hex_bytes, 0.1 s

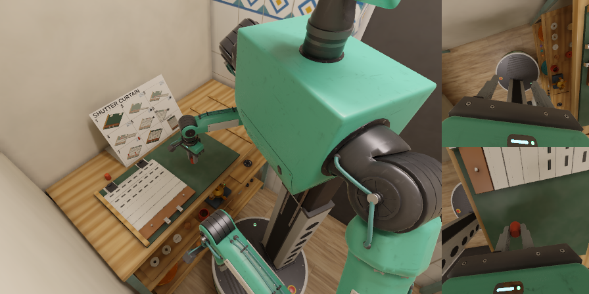R -127 880 699, 0 100 1, -76 0 65, 23. L -9 813 255, 0 100 -1, -41 0 91, 74. Base. Camera 980, 0 75 66, 100 0 0

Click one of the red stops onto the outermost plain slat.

90B74A826800800800FFF8047FC801800800800541800800800
